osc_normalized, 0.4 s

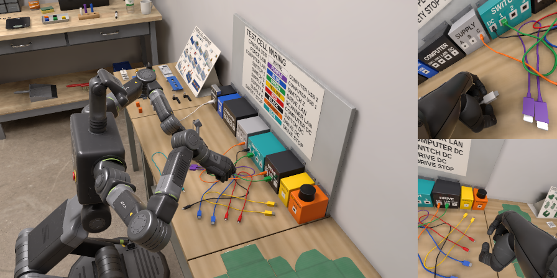R 419 -318 241, 13 22 -97, 87 -50 0, 8, tips 18 30 107, 18 64 108, 7 43 74, -10 41 66, -22 39 60. L 468 103 -5, 2 -10 -99, -99 -15 -1, 13, tips 17 -27 106, 17 -66 107, 6 -43 74, -10 -40 66, -21 -39 60. Base. Camera 17 -1301 1183, 28 76 -59, 94 -34 0

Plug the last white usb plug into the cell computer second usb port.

[0.000, 0.000, 0.000, 0.000, 0.000, 0.000, 0.82, 0.000, 0.000, 0.000, 0.000, 0.000, 0.000, 0.000, 0.000, 0.000, 0.000, 0.000, 0.000, 0.000, 0.000, 0.000, 0.000, 0.000, 0.000, 0.000, 0.000, 0.000, 0.92, 0.000, -0.019, 0.000, 0.003, 0.041, 0.000, 0.000, 0.000, 0.000, 0.000, 0.000, 0.000, 0.000, 0.000, 0.000, 0.000, 0.000, 0.000]
